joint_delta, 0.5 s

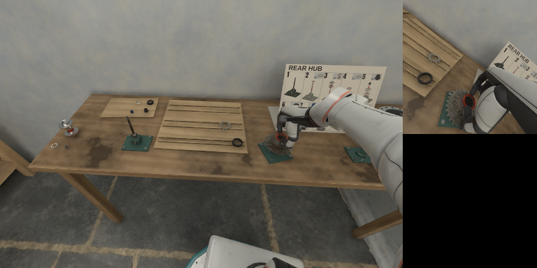R joints 10 -10 124 15 37 -46, 554 -15 88, 1 1 -100, 98 18 2, 22, tips 24 36 155, 24 93 157, 9 64 89, -14 60 80, -31 59 73. Torso joints 357. Base. Camera 18 176 604, 67 17 -72, 25 -97 0

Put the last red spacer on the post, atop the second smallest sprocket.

R500508511520479489485t500506498i501493498m500500500r500500500l501500500 B500500500
